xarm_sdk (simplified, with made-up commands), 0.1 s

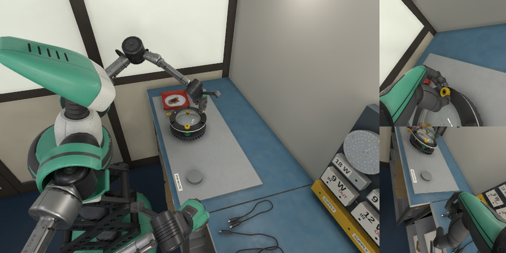R 363 -381 955, 1 0 -100, 71 70 1, 30, tips 16 16 107, 16 78 107, 6 43 74, -10 40 66, -21 39 60. L 590 193 907, -1 1 -100, -52 -85 0, 17, tips 16 -31 124, 24 -63 125, 7 -65 125, -10 -40 62, -21 -39 56. Base. Camera 296 -664 1605, 19 72 -67, 96 -27 -1
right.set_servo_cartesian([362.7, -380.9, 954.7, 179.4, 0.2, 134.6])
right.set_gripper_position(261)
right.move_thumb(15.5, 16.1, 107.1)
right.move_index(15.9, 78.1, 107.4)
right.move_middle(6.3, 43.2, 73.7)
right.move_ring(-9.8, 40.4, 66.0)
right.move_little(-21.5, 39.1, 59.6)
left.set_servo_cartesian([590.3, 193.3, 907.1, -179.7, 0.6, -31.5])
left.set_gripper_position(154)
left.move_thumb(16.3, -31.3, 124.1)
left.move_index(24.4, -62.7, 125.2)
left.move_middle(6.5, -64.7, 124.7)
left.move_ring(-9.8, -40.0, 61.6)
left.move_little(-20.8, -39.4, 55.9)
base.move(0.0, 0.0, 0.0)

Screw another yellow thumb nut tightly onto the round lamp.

right.set_servo_cartesian([362.2, -380.6, 955.2, 179.5, 0.3, 134.6])
right.set_gripper_position(264)
right.move_thumb(15.6, 15.2, 108.0)
right.move_index(15.7, 78.6, 107.6)
right.move_middle(6.3, 43.2, 73.8)
right.move_little(-21.3, 39.1, 59.7)
left.set_servo_cartesian([588.1, 194.7, 906.9, -179.9, 0.7, -60.7])
left.set_gripper_position(23)
left.move_thumb(15.2, -44.2, 120.1)
left.move_index(23.1, -56.1, 123.3)
left.move_middle(6.3, -57.5, 122.0)
left.move_ring(-9.8, -40.0, 58.7)
left.move_little(-20.6, -39.4, 54.7)
base.move(-0.1, 0.2, 0.0)
